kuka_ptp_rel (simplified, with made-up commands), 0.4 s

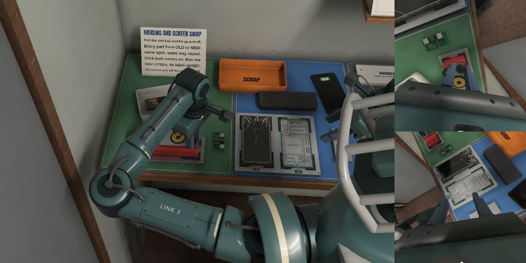R joints 123 44 -101 134 -84 52 35, 349 -29 136, 30 51 -81, 86 -51 -1, 57. L joints 93 64 -81 110 95 -100 -88, 421 302 69, 1 0 -100, -72 69 -1, 21. Torso joints 284. Base. Camera -308 417 1010, 62 -11 -77, -17 -98 0

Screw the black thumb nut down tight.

R: PTP_REL {A1 -0.11, A2 0.00, A3 -0.12, A4 0.06, A5 -0.23, A6 -0.09, A7 0.08}
L: PTP_REL {A1 0.04, A2 -0.10, A3 -0.22, A4 -0.19, A5 0.12, A6 0.11, A7 47.90}
SET_torso({t1 1.0})
